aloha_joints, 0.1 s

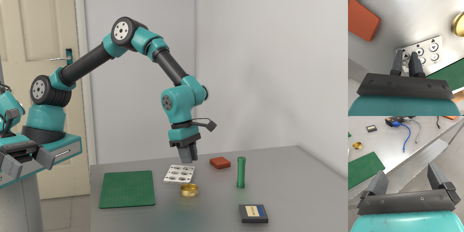R joints 2 23 137 4 -50 146, 572 -313 990, 94 3 -35, 10 -98 18, 94. L joints -3 52 75 152 -42 13, 757 123 894, 25 -3 -97, -12 -99 0, 18. Camera 1354 -868 1375, -53 80 -28, 84 55 -2
[-0.054, 0.912, 1.310, 2.646, -0.731, 0.230, 0.19, 0.043, 0.393, 2.395, 0.063, -0.874, 2.555, 1.00]

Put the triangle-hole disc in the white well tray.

[-0.054, 0.921, 1.304, 2.644, -0.728, 0.232, 0.17, 0.043, 0.393, 2.395, 0.063, -0.874, 2.555, 1.00]
